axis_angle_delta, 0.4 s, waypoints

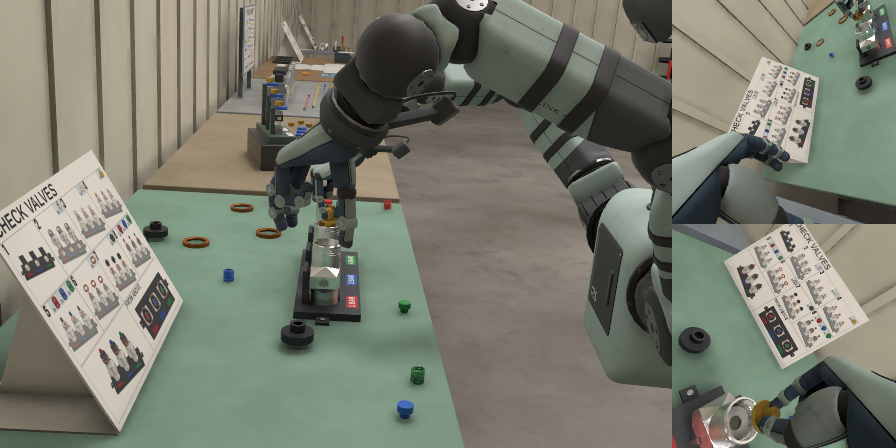R 550 -190 176, 0 -1 -100, 92 39 0, 3, tips 13 27 104, 14 47 106, 6 37 56, -8 35 50. L 504 348 315, -1 0 -100, -82 57 1, 66, tips 13 0 105, 20 -79 106, 5 -78 106, -8 -34 55. Base. Camera 409 1093 547, 10 -95 -29, -99 -12 5

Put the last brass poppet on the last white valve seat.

right position: 0.2 0.2 -0.6; rotation: -0.79 0.52 0.34 0.1; gripper: 0.0; thumb: 0.1 0.6 -0.1; index: 0.1 -0.6 -0.3; middle: 0.0 0.0 0.0; ring: 0.0 0.0 0.0
left position: 0.0 0.0 0.0; rotation: -0.92 0.39 0.02 0.1; gripper: 6.6; thumb: 0.0 0.0 0.0; index: 0.0 0.0 0.0; middle: 0.0 0.0 0.0; ring: 0.0 0.0 0.0
base: 0.0 0.0 0.0
